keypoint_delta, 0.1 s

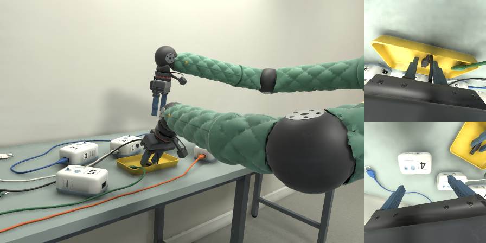R -82 191 1157, -9 100 2, -18 0 -98, 110. L -90 330 943, -37 83 41, -74 0 -67, 35. Camera 350, 1 19 98, 100 -6 0

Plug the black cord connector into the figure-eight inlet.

R500500500500500500500500500 L500501500
